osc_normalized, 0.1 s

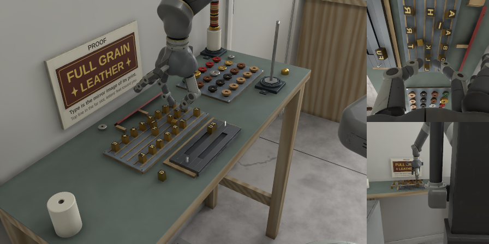R 564 323 65, 6 1 -100, 96 27 6, 20, tips 0 -23 176, 30 124 157, 0 20 178, -30 124 157. Base. Camera -170 885 631, 64 -51 -57, -64 -77 -3

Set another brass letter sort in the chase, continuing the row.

[-0.004, 0.005, -0.043, -0.001, 0.000, 0.014, 0.74, 0.000, 0.000, 0.000, 0.000, 0.000, 0.000, 0.000, 0.000, 0.000, 0.000, 0.000, 0.000, 0.000, 0.000, 0.000]
